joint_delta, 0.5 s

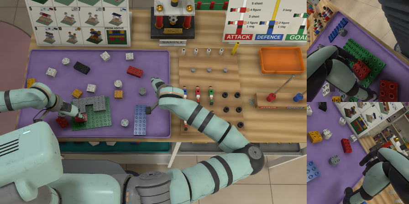R joints 31 72 -36 128 67 -72 64, 433 -249 923, 0 1 -100, 95 30 0, 37, tips 13 6 95, 12 73 96, 5 37 62. L joints 57 52 -70 116 91 -67 0, 356 85 850, -1 17 -99, 1 99 17, 50, tips 13 4 104, 13 -81 105, 5 -36 62. Torso joints 272. Base. Camera 19 -237 1949, 35 0 -94, 1 -100 0

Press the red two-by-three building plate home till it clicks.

R500500500500500500500499t500500500i500500500m500500500 L492516502522459503572501t500500500i500499500m500500500 B500500500
